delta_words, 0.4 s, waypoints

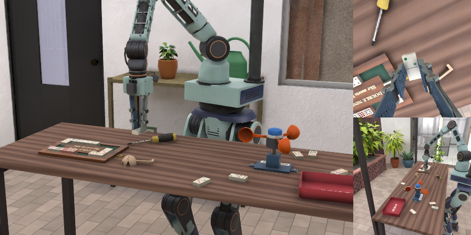R -136 480 1793, 1 100 1, 85 0 -52, 27. Base. Camera 590, 0 24 97, 100 0 0

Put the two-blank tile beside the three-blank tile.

R left 82 down 33 away 24 ccw 9 tipleft 1 close 27 B500500500
